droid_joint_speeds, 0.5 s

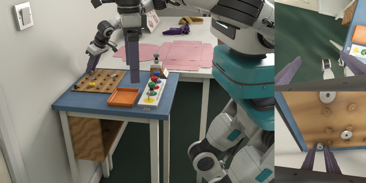R joints 96 46 -120 68 -105 55 71, 649 -455 26, 38 -30 -88, 61 79 0, 26. L joints 118 33 -99 87 -67 98 -126, 481 166 258, 0 0 -100, 0 -100 0, 128. Torso joints 281. Base. Camera 544 917 561, -9 -89 -45, -99 12 -4

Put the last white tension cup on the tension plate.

[0.02, 0.01, 0.01, 0.01, 0.00, 0.02, -0.01, 0.89, 0.00, 0.00, 0.00, 0.00, 0.00, 0.00, 0.00, 0.00, 0.000, 0.000, 0.000, 0.000]
